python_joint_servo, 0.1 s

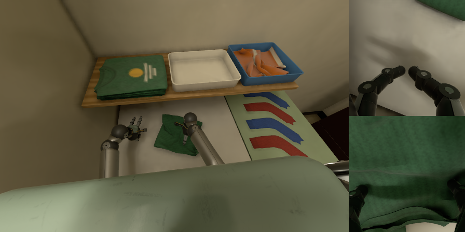R joints 0 -1 -16 86 10 -86 29, 448 -133 773, 0 1 -100, 92 -40 0, 121, tips 0 -70 145, 23 103 129, 0 69 146, -23 102 129. L joints -11 -1 7 106 -38 -71 29, 467 194 846, 36 -15 -92, -93 1 -37, 4, tips 0 12 145, 23 -102 130, 0 -10 147, -23 -103 129. Torso joints 892. Base. Head -6 59. Camera 120 -7 1604, 51 -6 -86, -11 -99 0
right.servo_j([0.006, -0.021, -0.278, 1.495, 0.181, -1.503, 0.506])
right.gripper.move(0.121)
right.move_thumb(0.000, -0.070, 0.145)
right.move_index(0.023, 0.103, 0.129)
right.move_middle(0.000, 0.069, 0.146)
right.move_ring(-0.023, 0.102, 0.129)
left.servo_j([-0.191, -0.026, 0.130, 1.857, -0.661, -1.246, 0.500])
left.gripper.move(0.004)
left.move_thumb(0.000, 0.012, 0.145)
left.move_index(0.023, -0.102, 0.130)
left.move_middle(0.000, -0.010, 0.147)
left.move_ring(-0.023, -0.103, 0.129)
torso.move(0.892)
base.move(0.000, 0.000, 0.000)
head.move(-0.110, 1.026)

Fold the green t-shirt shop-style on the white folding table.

right.servo_j([-0.022, -0.013, -0.310, 1.515, 0.261, -1.504, 0.598])
right.gripper.move(0.106)
right.move_middle(0.000, 0.063, 0.148)
left.servo_j([-0.190, -0.026, 0.131, 1.857, -0.661, -1.247, 0.500])
left.move_thumb(0.000, 0.011, 0.145)
left.move_index(0.023, -0.103, 0.129)
left.move_ring(-0.023, -0.102, 0.129)
